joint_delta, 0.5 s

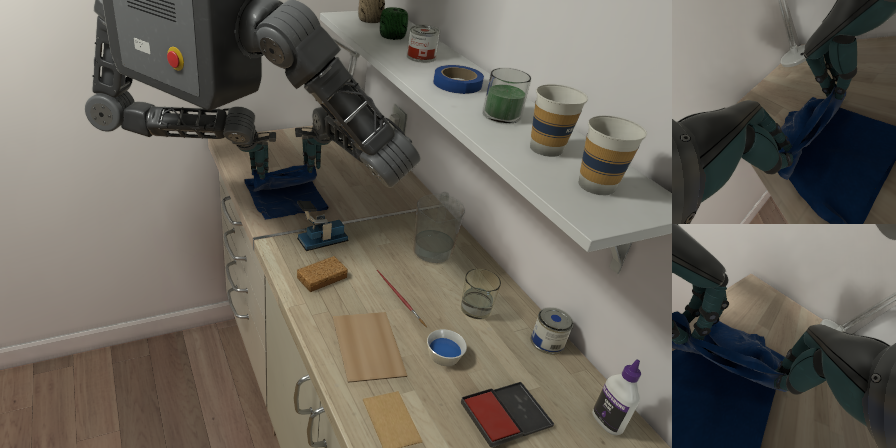R joints 21 42 -65 112 32 -47 12, 364 -54 84, -5 1 -100, 60 80 -2, 0, tips 15 37 125, 21 50 126, 4 50 126, -13 47 122. L joints -12 17 -63 116 -40 -93 96, 244 19 83, 5 -12 -99, -84 -54 2, 7, tips 15 -37 123, 21 -51 125, 4 -66 125, -13 -53 122. Torso joints 582. Base. Camera -846 -1006 958, 67 47 -57, 60 -80 6

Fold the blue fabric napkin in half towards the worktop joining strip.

R480519496485496540490501t501515495i499491497m500496498r500501500 L503481481449489516531493t501496499i500505498m500500500 T501
